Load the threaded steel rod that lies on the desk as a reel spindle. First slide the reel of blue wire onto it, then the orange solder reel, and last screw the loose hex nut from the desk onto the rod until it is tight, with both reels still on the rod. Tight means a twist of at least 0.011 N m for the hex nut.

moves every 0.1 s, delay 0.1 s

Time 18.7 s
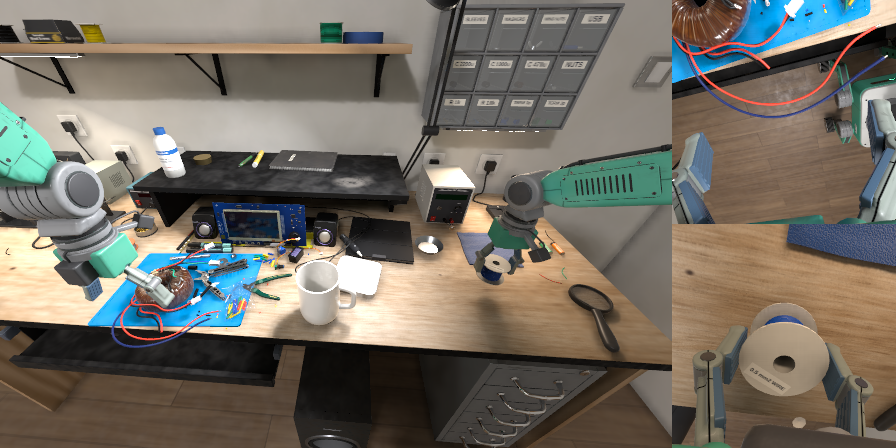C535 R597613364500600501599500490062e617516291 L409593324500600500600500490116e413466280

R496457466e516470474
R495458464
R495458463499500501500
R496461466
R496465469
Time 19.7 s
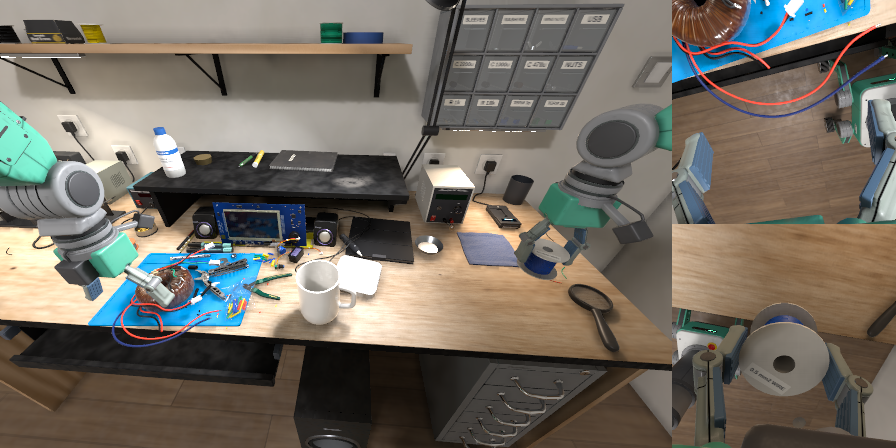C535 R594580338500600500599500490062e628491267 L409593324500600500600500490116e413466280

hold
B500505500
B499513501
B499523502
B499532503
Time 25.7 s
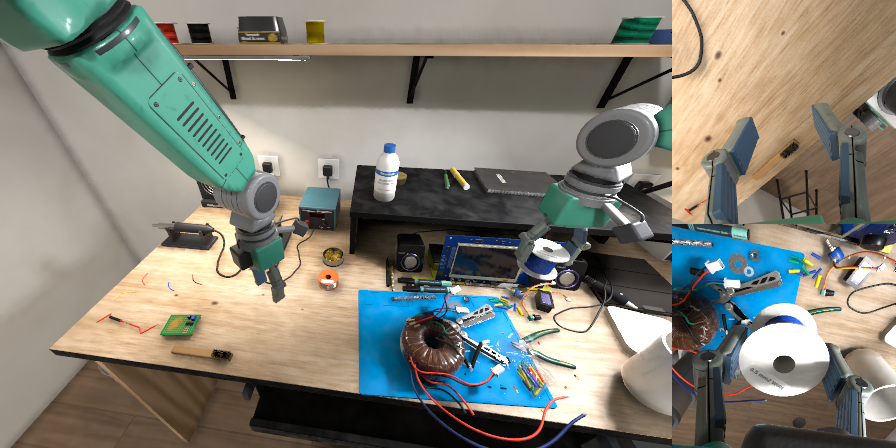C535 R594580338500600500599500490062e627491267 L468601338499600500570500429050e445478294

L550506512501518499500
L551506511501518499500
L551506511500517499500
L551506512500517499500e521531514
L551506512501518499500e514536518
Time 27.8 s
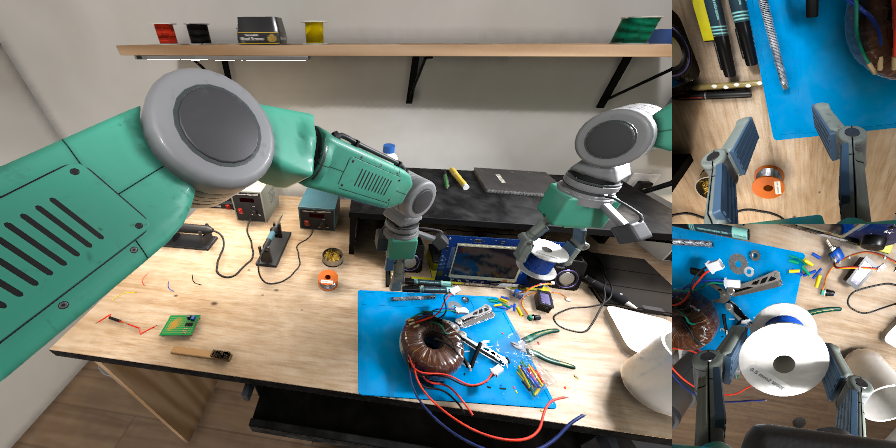C535 R593580338500600500599500490062e627491267 L532610354500600500503500400050e468520309

hold
L502502499501500500480
L505507499e506517501
L509514498500499500500e508526501
L511519498e510533501
L510522498501499500500e510536502
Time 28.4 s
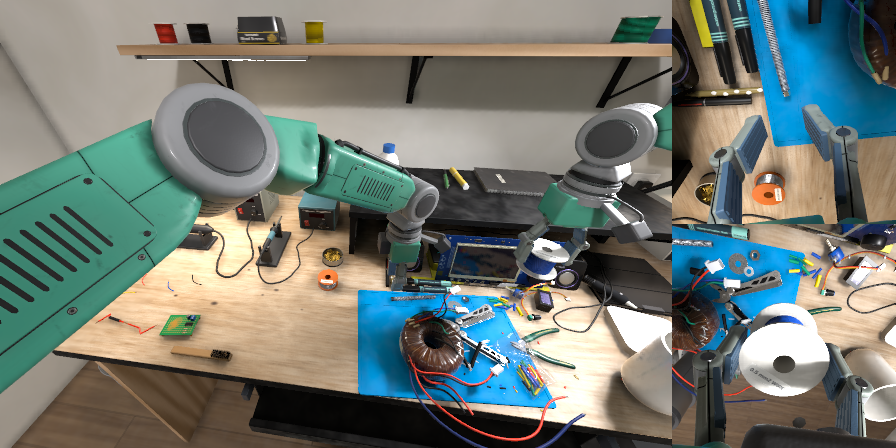C535 R593580338500600500599500490062e627490267 L534613354500600500503500400030e469524310

L506522498
L502521499
L500518499
L499513499
L498507499
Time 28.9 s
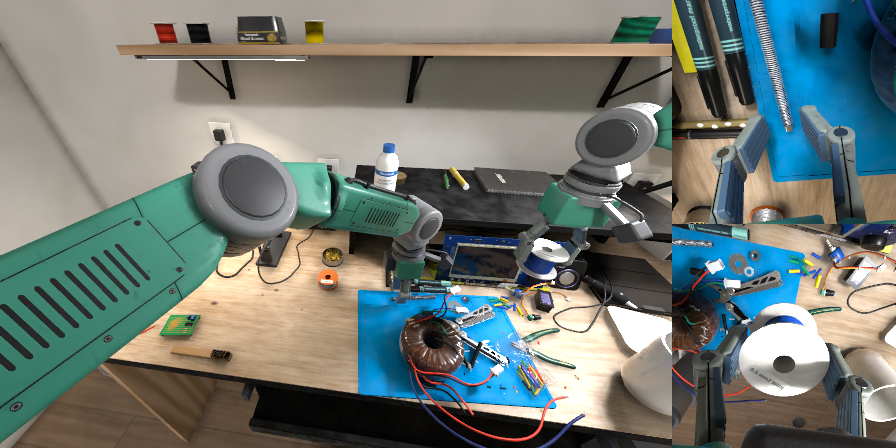C535 R593580338500600500599500490062e627490267 L537625353500600500504500400030e472536310

L498503498
hold
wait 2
L499498499
L499499499
L499501499
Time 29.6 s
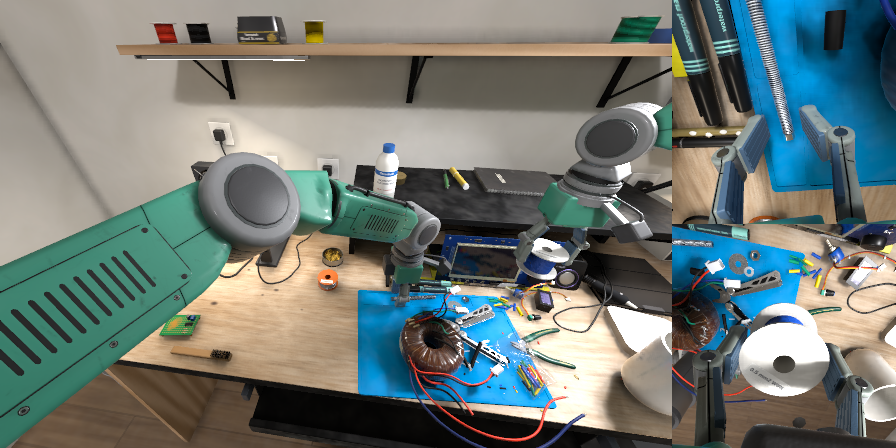C535 R593580338500600500599500490062e627490267 L537628354500600501504501400030e473538310

L498501499
L498501499
L498501499
L499502498
L499503498
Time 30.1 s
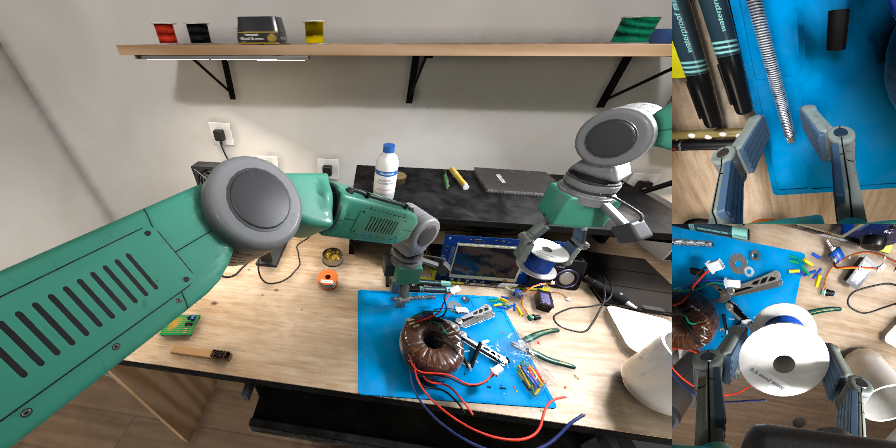C535 R593580338500600500599500490062e627490267 L537629354500600501504501400030e473539310

L498498499
hold
hold
L499499498
hold
hold
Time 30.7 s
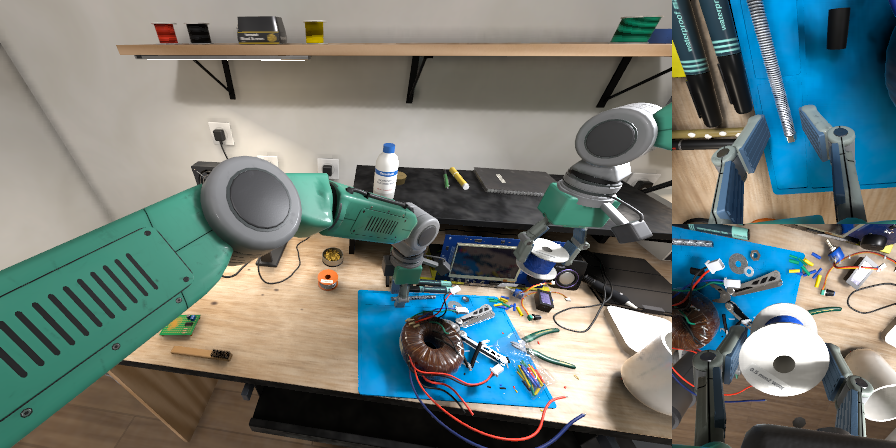C535 R593580338500600500599500490062e627490267 L537629354500600501504501400030e473538309

L499498498
L499498497
hold
hold
hold
L498498499500500500470
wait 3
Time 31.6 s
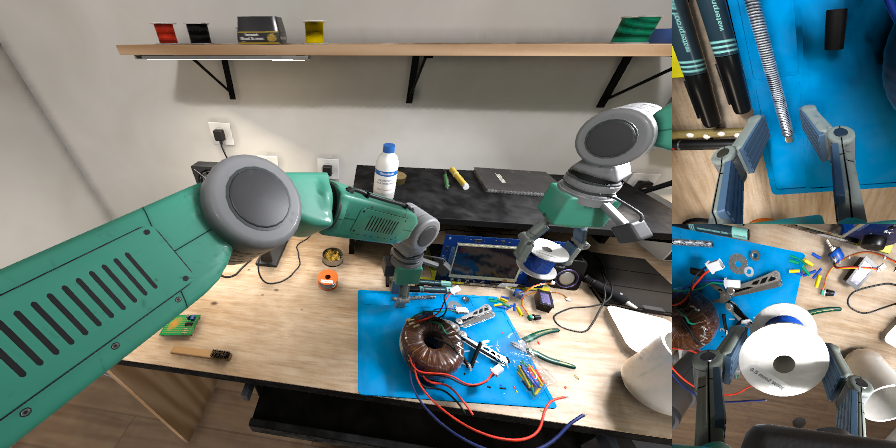C535 R593580338500600500599500490062e627490267 L537629353500600500504500400028e473538309

hold
hold
hold
hold
hold
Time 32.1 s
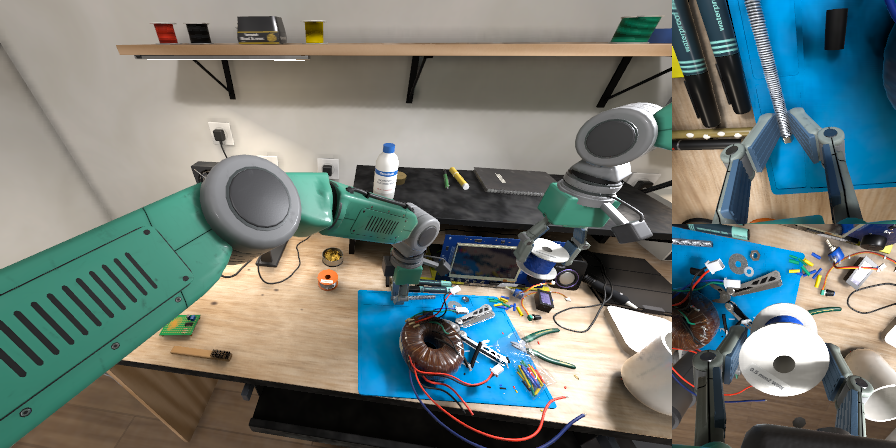C535 R593580338500600500599500490062e627490267 L537629353500600500504501400010e473538309

L499495499
L499489499
L499480498
L498471498
L498463498500500499500
L496459498500499498500
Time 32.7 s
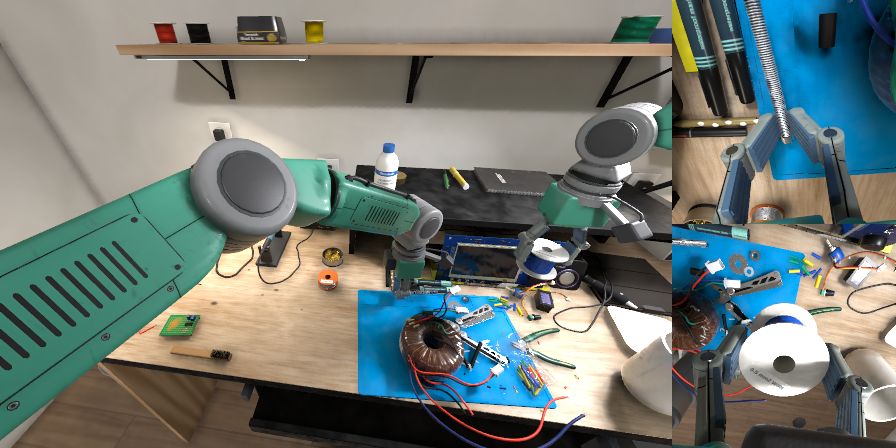C535 R593580337500600500599500490062e627490267 L537622353500600501504501400010e472533310

L491462496501499495500
L486469493501498492500
L480479491502498487500e459470510
R497497499 L476488489503497484500e451473510
R492496498 L473492487504497482500
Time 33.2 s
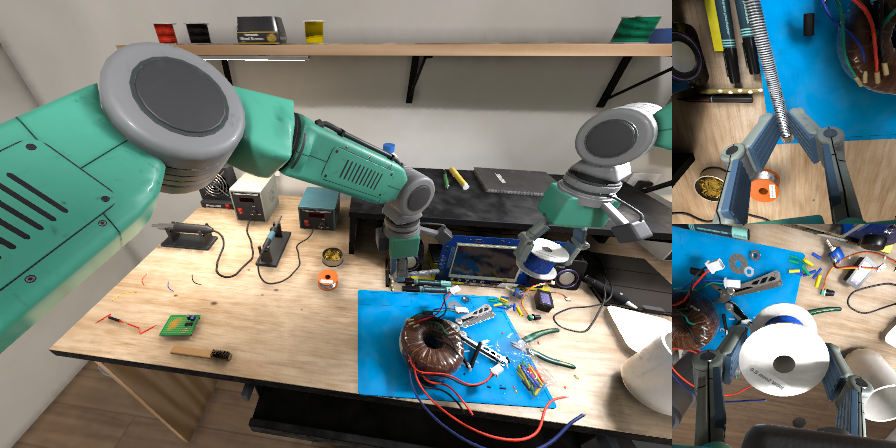C535 R593580338499600500599501490062e626490267 L532606351511599504507503400010e459514312

R485495497 L472493487504497482500
R472492495 L472492486504497482500
R459488494 L472493487504496482500
R450486492e476490511 L473493487504496482500
R446485492e474491512 L473493487504497481500
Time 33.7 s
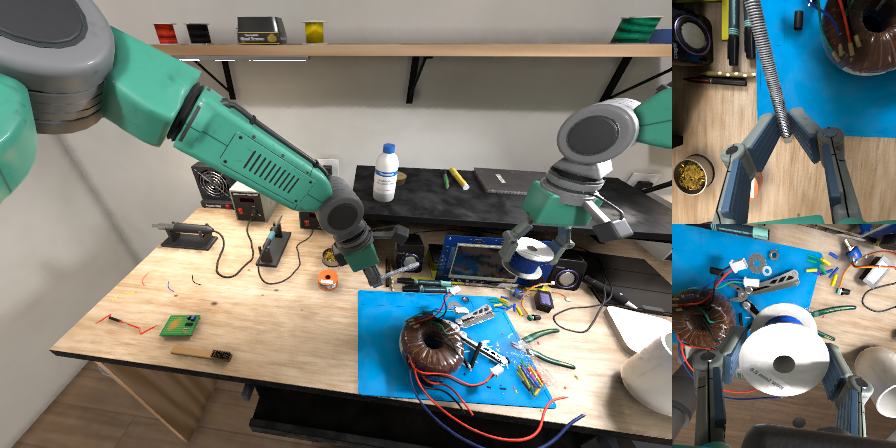C535 R583578336500600500599500490062e621487269 L519603345541590513515507401010e435500311

R445486491e471490513 L474493486504497481500
R445485492e469489513 L474493486504497482500
R445486492e467491512 L474493486504497482500
R445486492e466492512 L473492487504497482500
R444486492e464493511 L472493487504497482500
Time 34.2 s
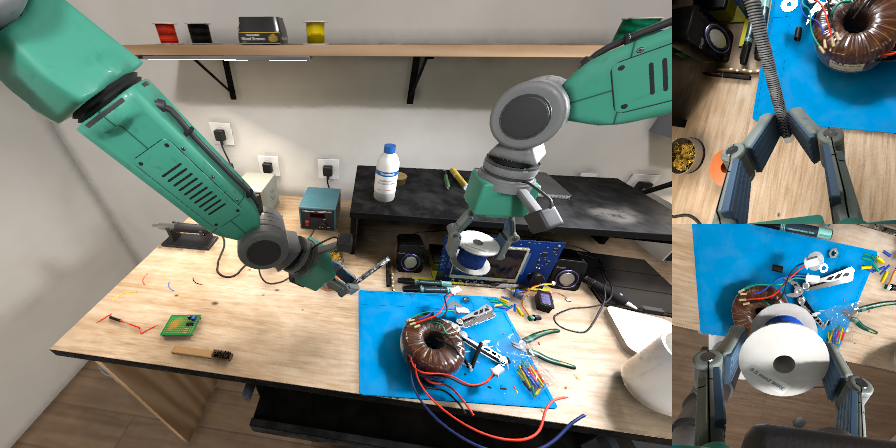C535 R555571332500600500599500490062e606480274 L505600339567571522523508403010e430488305

R444485492e463494510 L472493487504497481500
R445486491e462496509 L473493487504497481500
R445485492e462497508 L473492487504496481500
R445485492e461498508 L473493487504496482500
R445485491e460500507 L473493487505497482500
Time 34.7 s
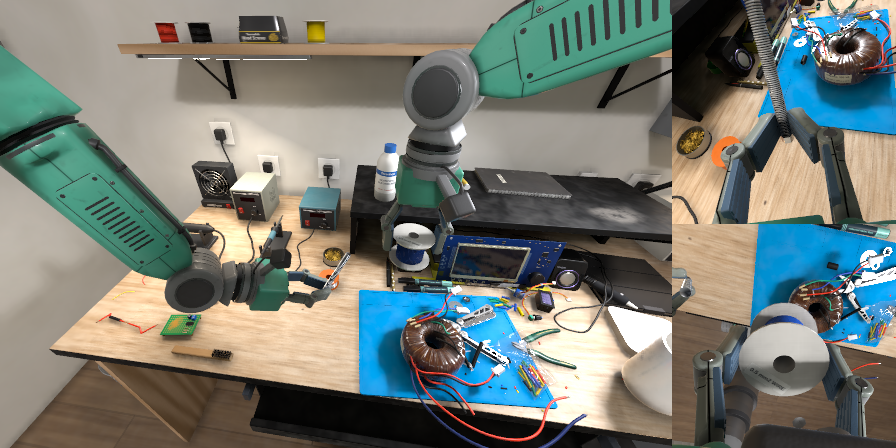C535 R527564329500600500599500490062e586476278 L492596332585543531532506405010e411495308

R445486491e459501506 L474492487505497482500
R447486492e459503505 L474493487504497482500
R450487492e461505503 L475493488504497483500
R456488492e465506502 L478494489504498485500
R468491494 L485495491503498489500
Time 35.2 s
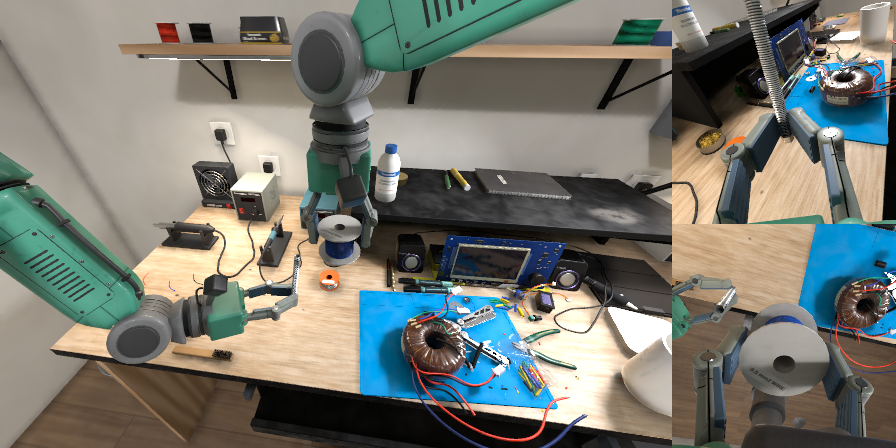C535 R498558325500600500599500490062e566476280 L478593326591512539539502408010e390511308

R481493496 L492496494502499493500
R493496498 L498497497501500496500
L501498499
hold
hold
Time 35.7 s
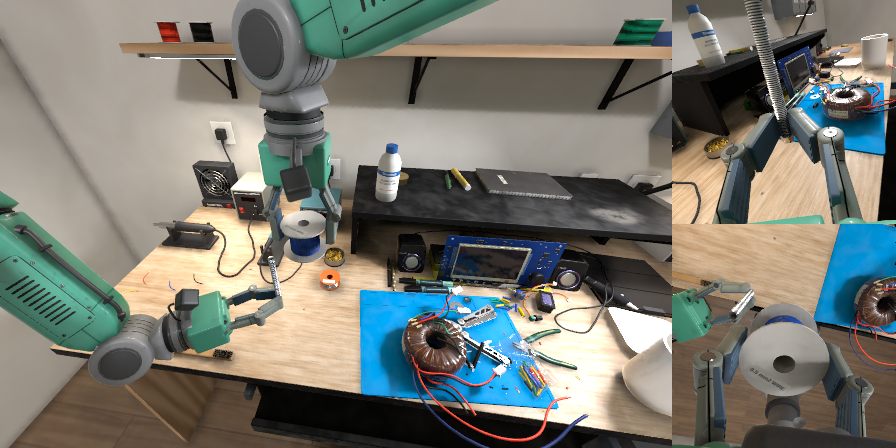C535 R489555323500600500599500490062e559476279 L473592324591499541541500409010e384518307

hold
hold
L502498499
R502499499 L503498499
hold
L502499499
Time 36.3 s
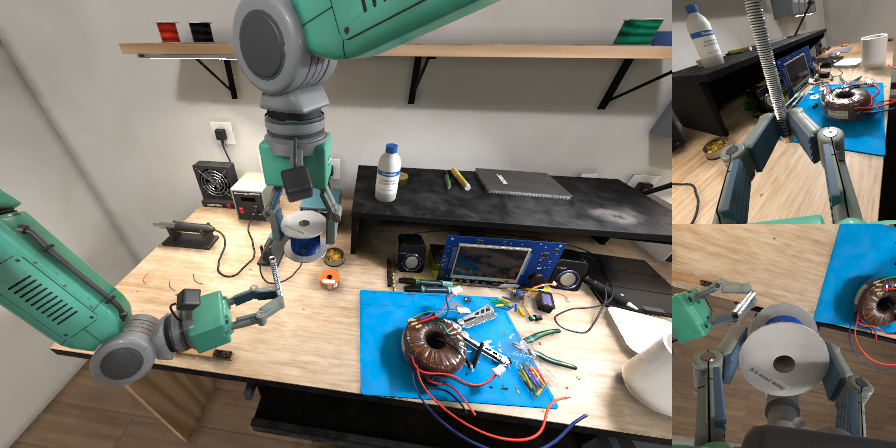C535 R489555323500600500599500490062e558477279 L474592324591500541541500409010e384518307

R501498498
hold
R500498498
R496499499
R489500500
R479501501
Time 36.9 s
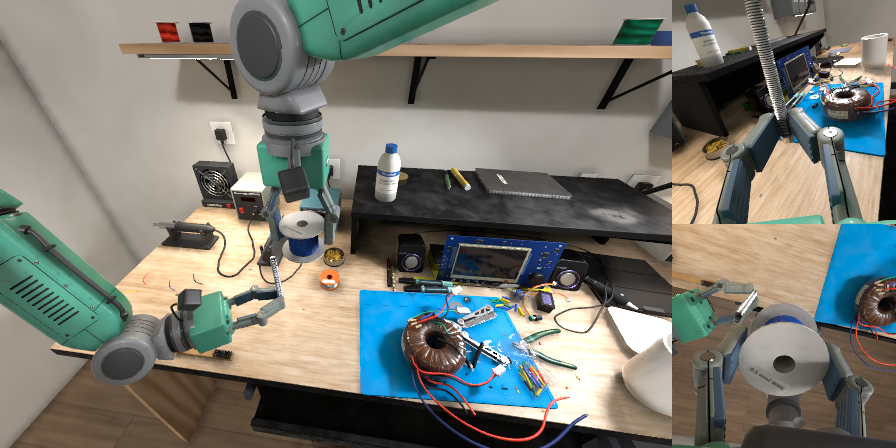C535 R487555323500600500599500490062e558477280 L474592324591500541541500409010e384518308

R473502501
R475505500e476516508
R481509500e485518512
R491514500e494518514
R498518500e497515512
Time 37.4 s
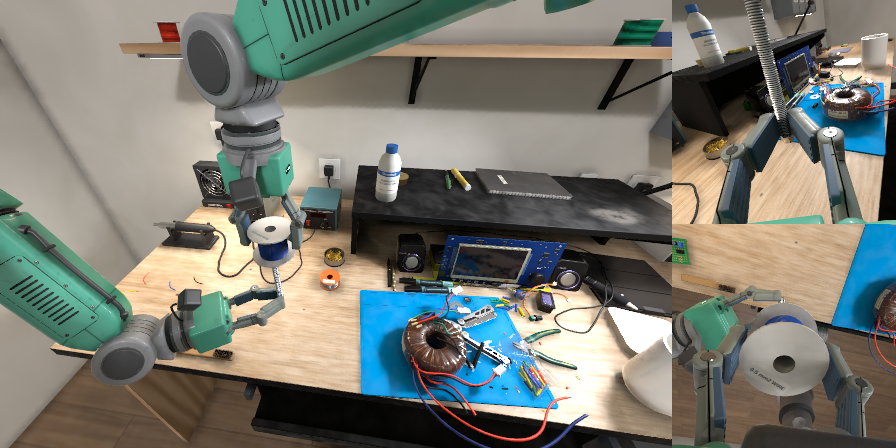C535 R476559324500600500599500490062e548483282 L474592324591500541541500409010e385518308

R502523499e497513509
R502527498e495513509
R502530499e494514509
R502530499e493515510
R501526499
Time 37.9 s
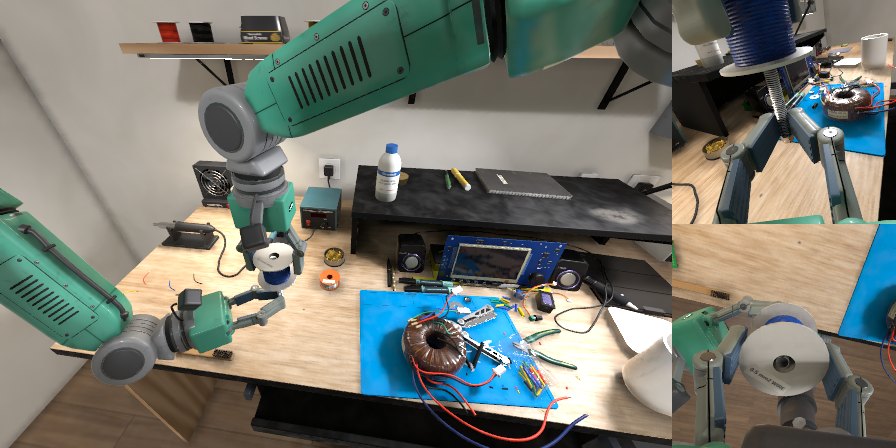C535 R476574325500600500599500490062e547489287 L474592324591500541541500409010e385518308

R501520499
R501512498 L501498498
R502505498
hold
hold
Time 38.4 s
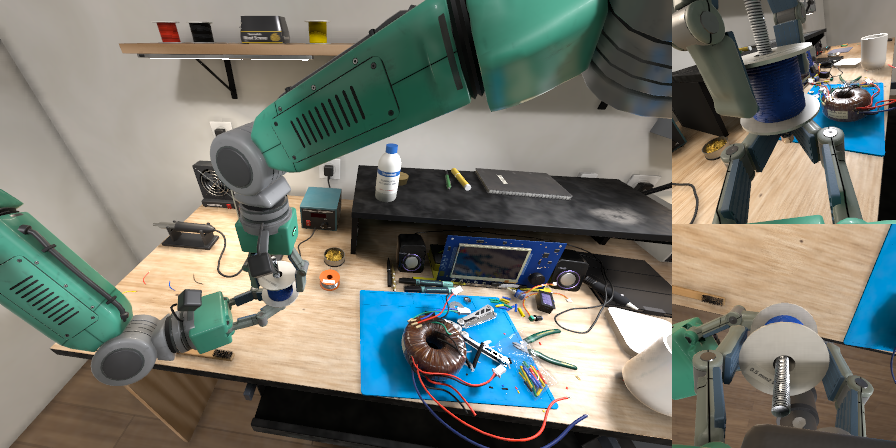C535 R476582325500600500599500490062e545492289 L474592324591500541541500409010e385518308

R501498499500500500520
hold
hold
hold
hold
hold
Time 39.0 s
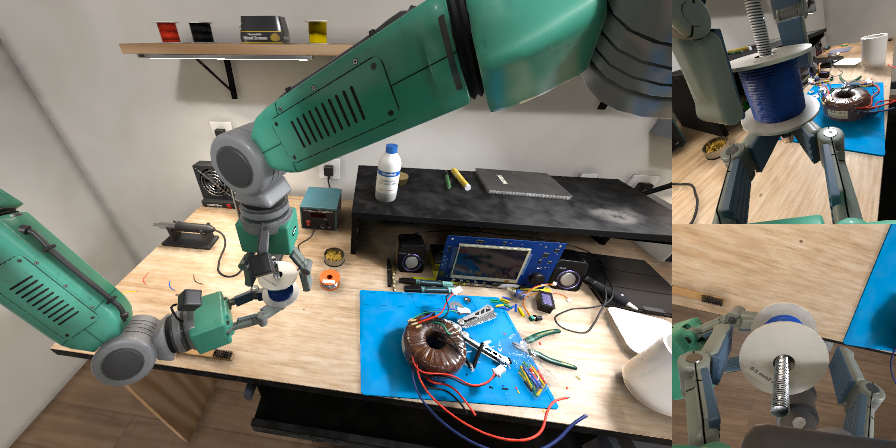C535 R476582325500600500599500490082e545492289 L474592324591500541541500409010e385518308

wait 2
R501492499
R501484499
R501471499
R502461499500499500497
R504458505e505493496
R507463513500498500500e505499501
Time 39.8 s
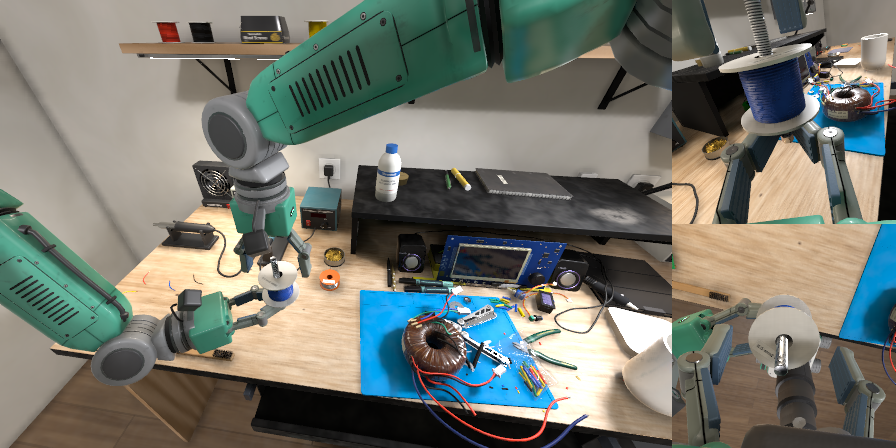C535 R476572325500600500600500490082e547488286 L474592324591500541541500409010e385518307

R513476525500496500500e504508508
R518488536500495499500e503516513
R521498542500494499500e501524517
R520504544500493500500
R519515539500492500500
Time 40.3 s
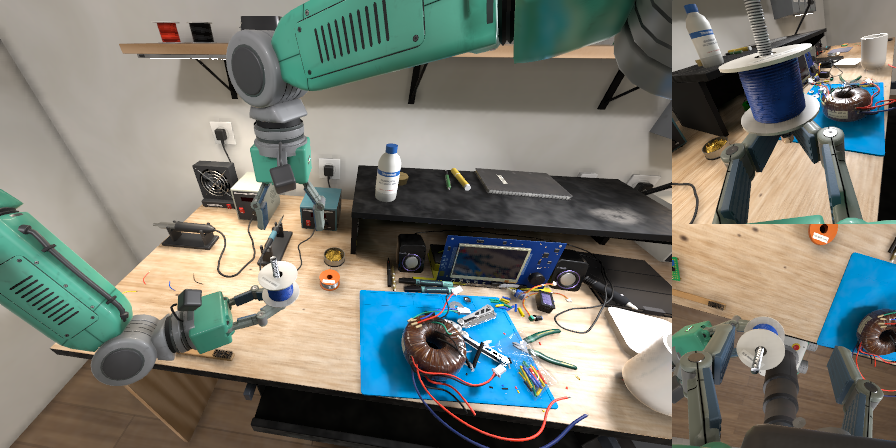C535 R482561340500600500600500497079e551491290 L474592324591500541541500409010e385518308

R516525532501492500500
R513537525501492500500
R510545519501491500500
R508550516501491500500e497538515
R508550516501491500500
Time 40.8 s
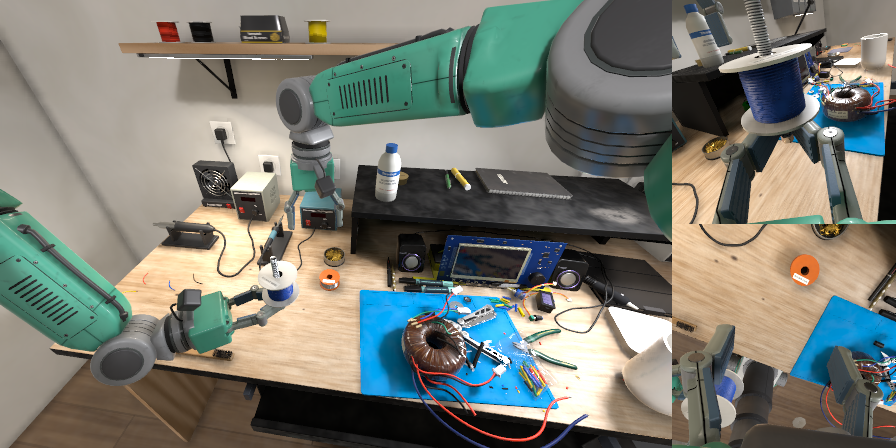C535 R490576356500600499599500512079e550506298 L474592323591500541541500409010e384518307

R509551516501491500500
R509550515501491500500
R508547514501492500500
R507541512501493500500
R506530509501495500500
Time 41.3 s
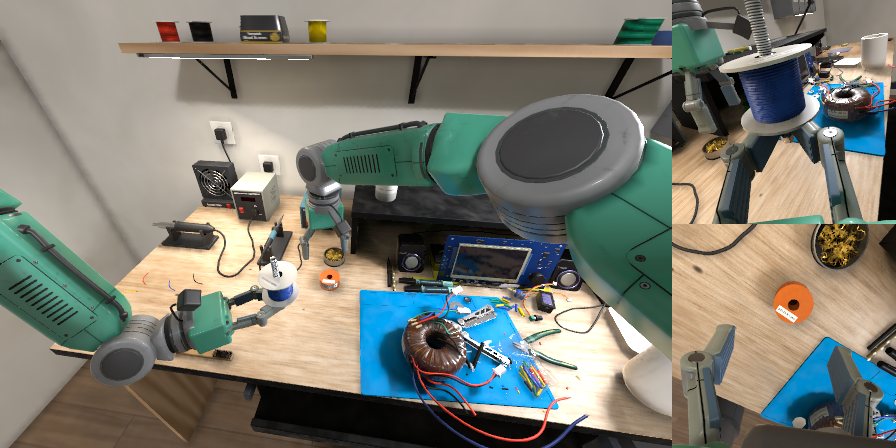C535 R494603365501600499596500528079e548526303 L474592323591500541541500409010e384518307

R504518505501497500500
R502507501501498500500
hold
hold
hold
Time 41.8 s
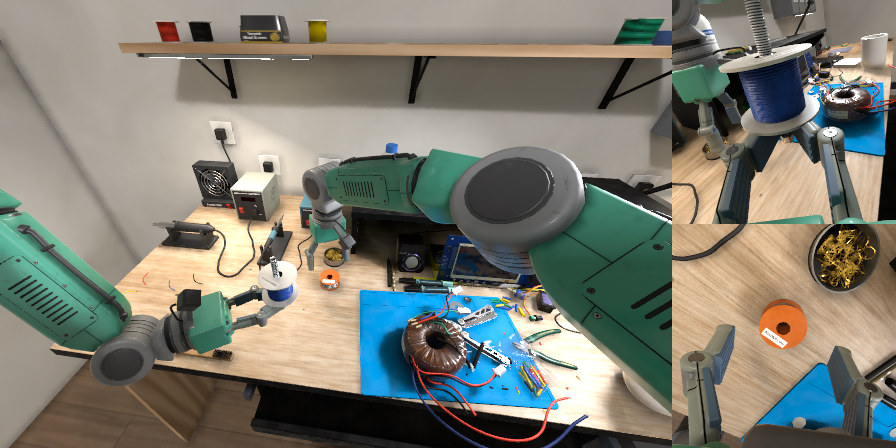C535 R495613368501600500594499534079e545534304 L474592323591500541541500409010e384518307

hold
hold
hold
R502498497
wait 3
R502503497500500501500
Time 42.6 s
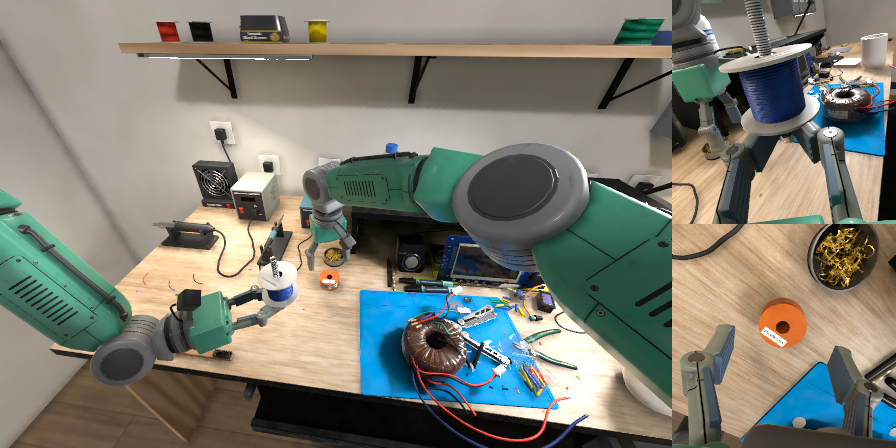C535 R495613368501600500594499533079e546534304 L474592323591500541541500409010e384518307

R502510496
R503518496
R502524496
R502525496
R502523497
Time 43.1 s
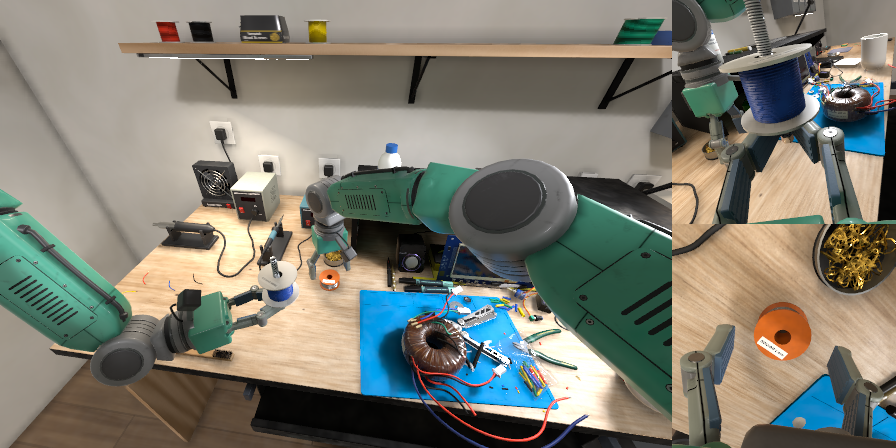C535 R496622367500600500594500533079e546537304 L474592323591500541541500409010e384518307

R502516498e497520498
R501509498
R501503499
R501500498500500501500
hold
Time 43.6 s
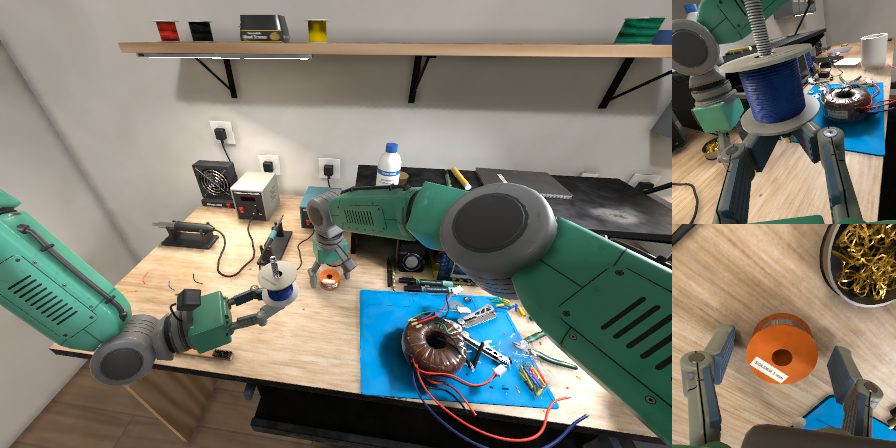C536 R496628367500600500594500533079e545544304 L474592323591500541541500409010e384518307

R502498498500500500460
R501498498500500500460
R501498498500500500460
R501498498500500500460
R501498498501500500460
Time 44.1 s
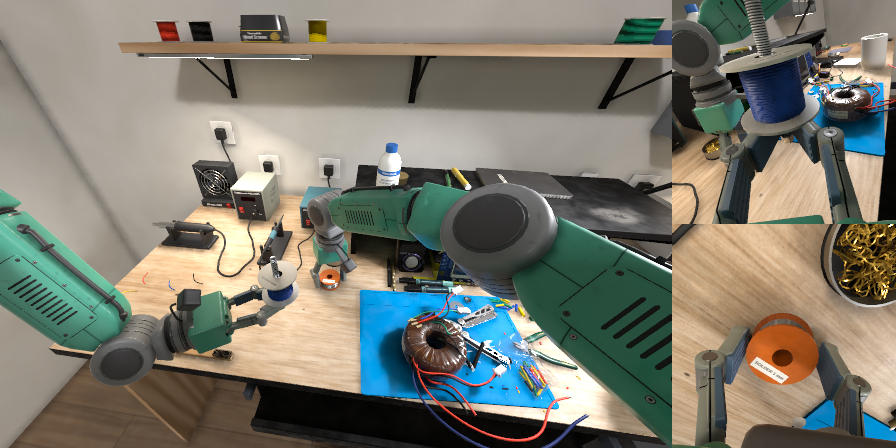C535 R496628367500600500594501533053e546544304 L474592323591500541541500409010e384518307

R501498498501500500490
R501498498500500500490
R502498498500500500490
hold
hold
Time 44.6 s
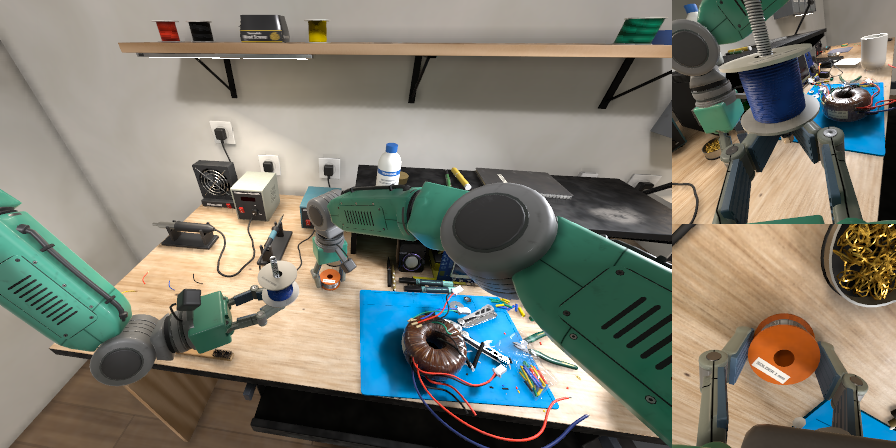C536 R496628367500600500594500533053e545544304 L474592323591500541541500409010e384518307

R501498498
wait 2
R501494498
R501488498
R501477498
R501467498
R500457495
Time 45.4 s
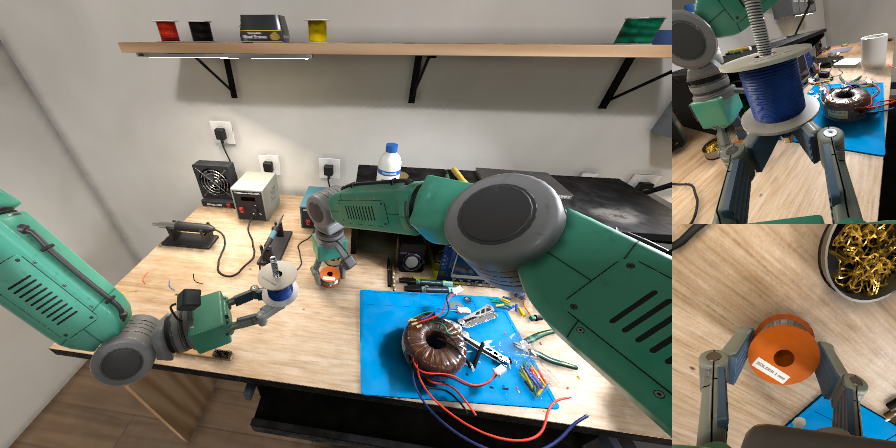C536 R496624367500600500594500533053e546540304 L474592323591500541541500409010e384518307

R499451492
R496448487e507468498
R494448483
R493449480
R492450479
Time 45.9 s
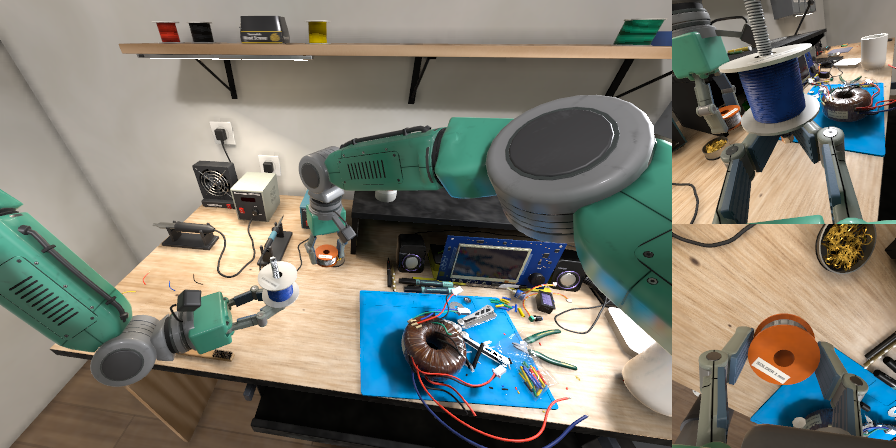C535 R494601363500600501594500533053e551522303 L474593323591500541541500409010e384518307

R491449479
R492449479
R492449479e500477490
R492451478
R490456476
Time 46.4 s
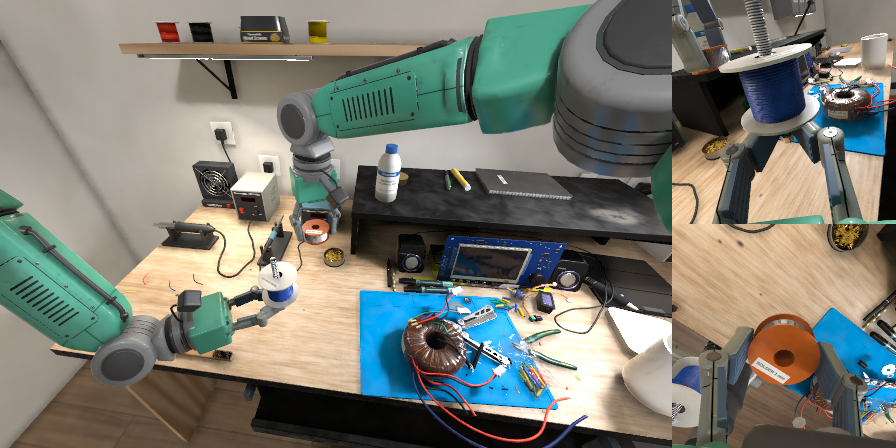C535 R489575353500600501594500533053e553503297 L474592323591500541541500409010e384518307

R488463472
R484475464
R482487459
R481496457e494489490
R482500460
